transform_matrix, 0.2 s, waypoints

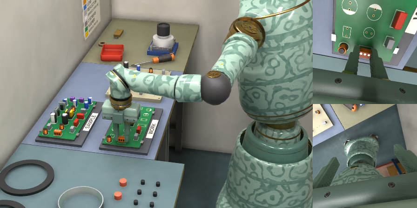R 402 -129 301, 0 0 -100, 0 -100 0, 110. L 405 562 24, 0 0 -100, -98 -21 0, 21. Base. Camera -228 1787 953, 33 -80 -51, -92 -39 1
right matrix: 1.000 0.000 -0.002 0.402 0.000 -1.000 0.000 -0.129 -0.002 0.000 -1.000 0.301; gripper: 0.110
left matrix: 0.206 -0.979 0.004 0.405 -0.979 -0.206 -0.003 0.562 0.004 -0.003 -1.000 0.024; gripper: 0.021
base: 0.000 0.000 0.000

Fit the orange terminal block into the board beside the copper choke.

right matrix: 1.000 0.000 -0.001 0.402 0.000 -1.000 0.000 -0.129 -0.001 0.000 -1.000 0.301
left matrix: 0.206 -0.978 0.005 0.405 -0.978 -0.206 -0.002 0.562 0.003 -0.004 -1.000 0.018; gripper: 0.000
